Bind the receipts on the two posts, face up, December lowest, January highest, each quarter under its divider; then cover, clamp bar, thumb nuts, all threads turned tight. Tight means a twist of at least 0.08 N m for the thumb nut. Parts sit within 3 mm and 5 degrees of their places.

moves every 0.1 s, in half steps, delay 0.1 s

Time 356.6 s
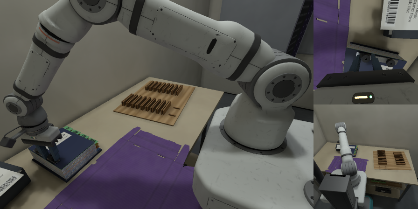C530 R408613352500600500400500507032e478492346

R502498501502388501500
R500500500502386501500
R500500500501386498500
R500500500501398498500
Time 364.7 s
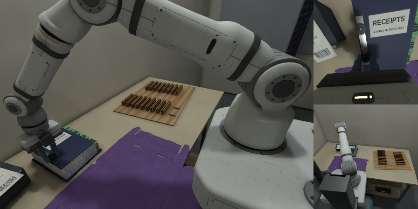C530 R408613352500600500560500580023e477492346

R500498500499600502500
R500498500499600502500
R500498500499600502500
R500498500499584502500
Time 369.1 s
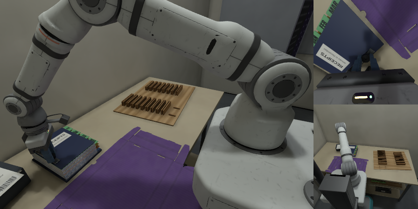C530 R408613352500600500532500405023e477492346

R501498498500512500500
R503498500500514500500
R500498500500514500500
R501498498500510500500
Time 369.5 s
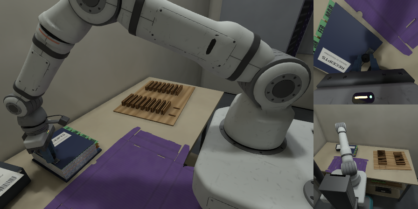C530 R408613352500600500523500403023e477492346

hold
hold
R501498498500500500510
R500498500500500500509
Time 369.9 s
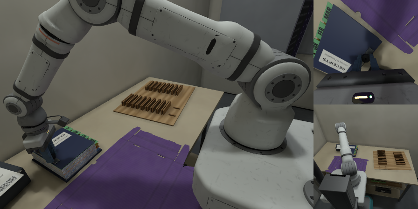C530 R408613352500600500520500402023e477492346

hold
hold
R502500501500492500500
R503500500500462500500
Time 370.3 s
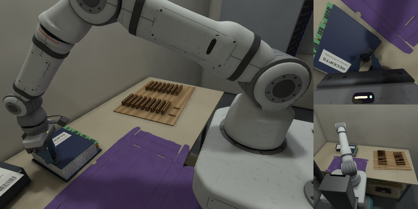C530 R408613352500600500520500402032e477492346

R501500498502432501500
R500500500502416501500
R500500500500420500500
R500498500500450500500
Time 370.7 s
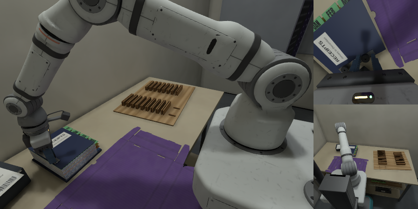C530 R408613352500600500563500422032e478492346

R500498500
hold
R502500501500500500483
hold
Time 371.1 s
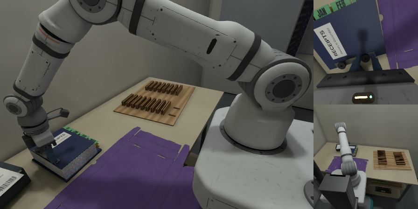C530 R408613352500600500574500432032e478492346

R500500500
hold
R501500498500502500490
R501500498500506500490
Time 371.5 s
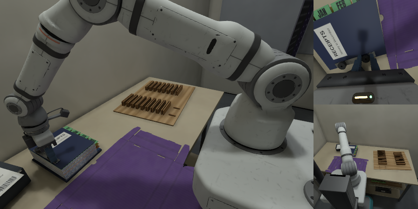C530 R408613352500600500574500432024e478492346

R501500498500512500500
R501500498500514500500
R501500498500514500500
R501500498500514500500
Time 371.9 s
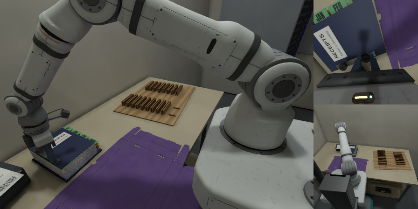C530 R408613352500600500568500427024e478492346

R500500500500514500500
R500500500500514500500
R500500500500514500500
R500500500500514500500
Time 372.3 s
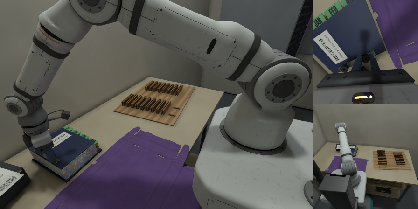C530 R408613352500600500561500420024e478492346

R500500500500512500500
R500500500500512500500
R500500500500514500500
R500500500500514500500
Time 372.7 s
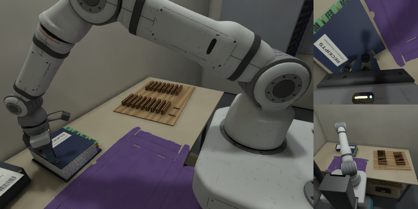C530 R408613352500600500553500415024e477492346

R500500500500514500500
R500500500500514500500
R500500500500514500500
R500500500500514500500
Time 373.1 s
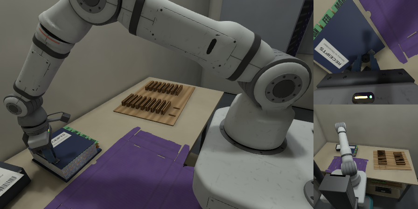C530 R408613352500600500544500410024e477492346

R500500500500514500500
R500500500499512502500
R500500500499512502500
R500500500500514500500
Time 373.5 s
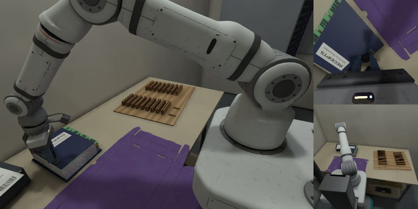C530 R408613352500600500535500406024e478492346

R500500500500514500500
R500500500500514500500
R500500500500514500500
R500500500500514500500
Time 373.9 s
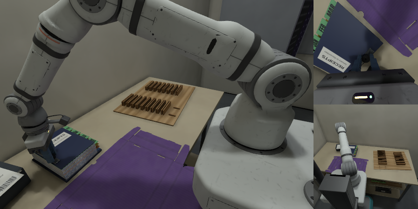C530 R408613352500600500526500403024e478492346

R500500500500512500500
hold
hold
R500500500500500500510
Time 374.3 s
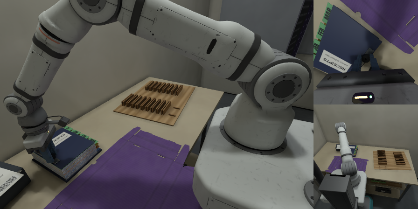C530 R408613352500600500519500402024e478492346

R500500500500500500508
hold
hold
hold
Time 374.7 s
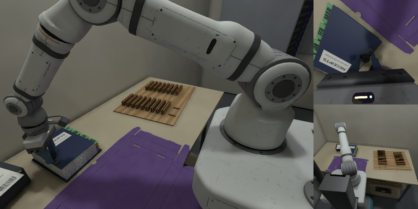C530 R408613352500600500519500402032e477492346

R500498500500478500500
R500498500500446500500
R500498500500422500500
R500500500500414500500
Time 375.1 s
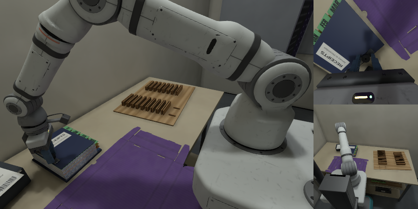C530 R408613352500600500543500410032e478492346

R500500500500434500500
R501500498500468500500
hold
R500500500500500500483
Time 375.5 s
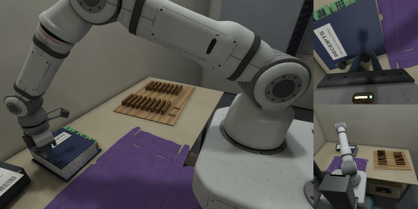C530 R408613352500600500573500432032e478492346

hold
hold
hold
R501500498500500500490
R501500498500504500490
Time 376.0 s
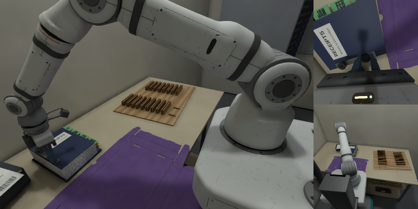C530 R408613352500600500573500432025e477492346

R501500498500508500500
R500500500500512500500
R500500500500514500500
R500500500500514500500
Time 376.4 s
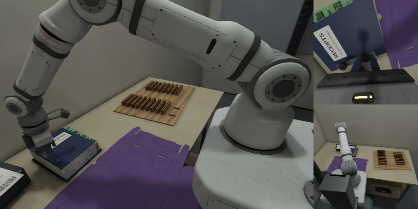C530 R408613352500600500569500427025e477492346

R500500500500514500500
R500500500500514500500
R500500500500514500500
R501500498500514500500
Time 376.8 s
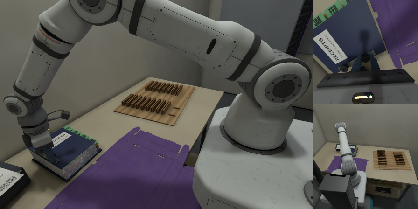C530 R408613352500600500561500421025e477492346

R501500498500514500500
R500500500500512500500
R500498500500512500500
R500498500500514500500
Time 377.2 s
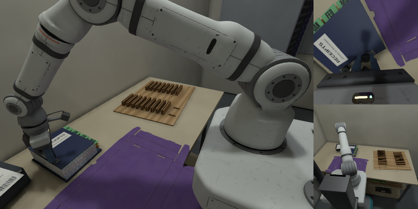C530 R408613352500600500553500415025e477492346

R500500500500514500500
R500498500500514500500
R500498500500514500500
R500498500500514500500
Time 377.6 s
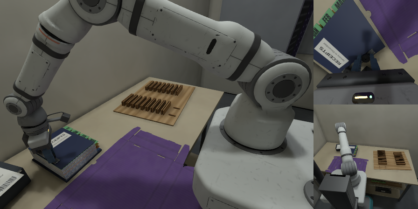C530 R408613352500600500545500410025e477492346

R500498500500514500500
R500498500500514500500
R500498500500514500500
R500498500500514500500
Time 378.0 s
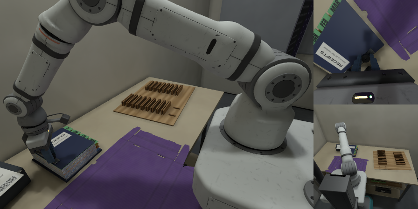C530 R408613352500600500536500407025e477492346

R500498500500514500500
R500498500500514500500
R500498500500514500500
R500498500499514502500
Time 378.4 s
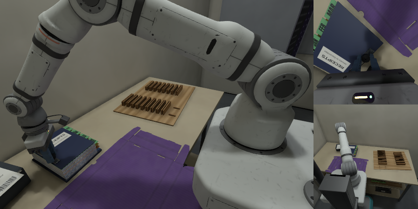C530 R408613352500600500526500404025e477492346

R500498500499514502500
R500498500500510500500
hold
hold
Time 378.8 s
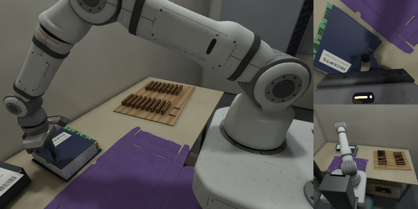C530 R408613352500600500519500402025e477492346

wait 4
R500496500500502500510
R500496500500502500507
hold
R503500500
R503502500500492500500
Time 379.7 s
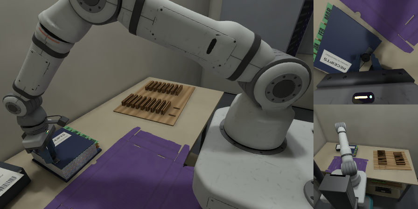C530 R408612352500600500518500402032e478492346

R500500500500462500500
R500500500500430500500
R500500500500416500500
R503500500500420500500
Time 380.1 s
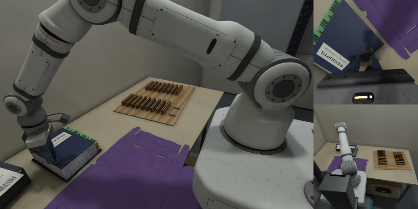C530 R408613352500600500542500409032e478492346

R500498500500450500500
R500498500
R500500500
R501500498500500500483
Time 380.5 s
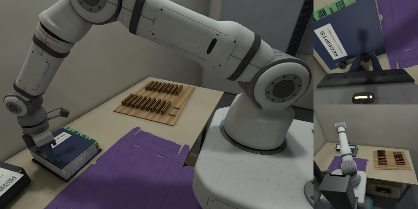C530 R408613352500600500573500431032e478492346

hold
hold
hold
R500500500500502500490
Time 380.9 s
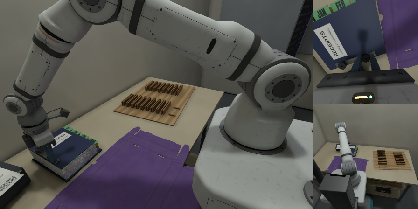C530 R408613352500600500573500431025e478492346

R500500500500506500490
R500500500500512500500
R500500500500514500500
R500500500500514500500
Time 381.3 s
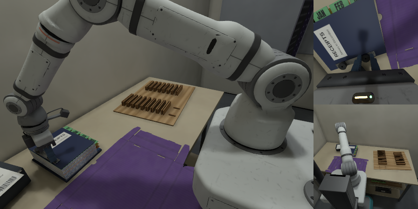C530 R408613352500600500570500429025e478492346

R500500500500514500500
R500500500500516500500
R500500500500516500500
R500500500500514500500
